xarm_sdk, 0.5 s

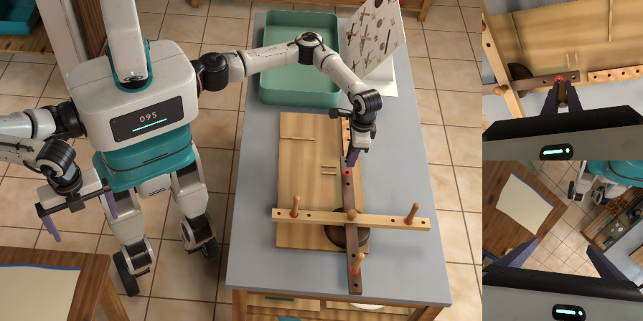R 364 -248 1164, 0 0 -100, 0 100 0, 128. L 385 549 980, -1 0 -100, -86 52 1, 17. Base. Camera 1088 -214 2225, -54 29 -79, 46 89 1
right.set_servo_cartesian([364.1, -248.5, 1164.1, -180.0, 0.1, 179.9])
right.set_gripper_position(850)
left.set_servo_cartesian([384.8, 549.1, 980.0, 179.7, -0.1, -121.2])
left.set_gripper_position(115)
base.move(0.0, 0.0, 0.0)

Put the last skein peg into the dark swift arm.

right.set_servo_cartesian([363.8, -248.4, 1164.2, -180.0, 0.0, 179.9])
left.set_servo_cartesian([393.9, 542.7, 977.0, 180.0, 0.1, -121.1])
left.set_gripper_position(3)
base.move(-0.1, -0.1, 0.0)
